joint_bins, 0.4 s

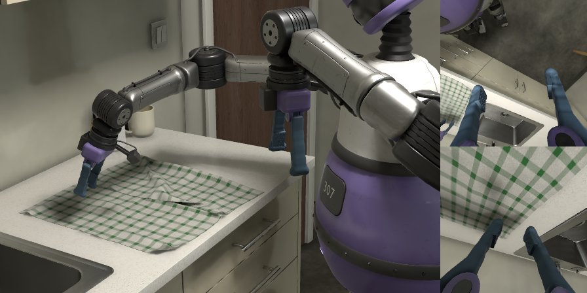R joints 88 38 -94 76 68 -76 73, 656 -298 92, 35 -18 -92, 50 87 2, 38. L joints 120 54 -83 120 -58 107 -108, 340 232 328, 0 0 -100, 0 100 0, 100. Torso joints 296. Camera 699 1293 763, -21 -91 -35, -97 23 -2

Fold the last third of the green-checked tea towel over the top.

114 102 130 51 110 172 82 97 128 128 128 128 128 128 128 255 128
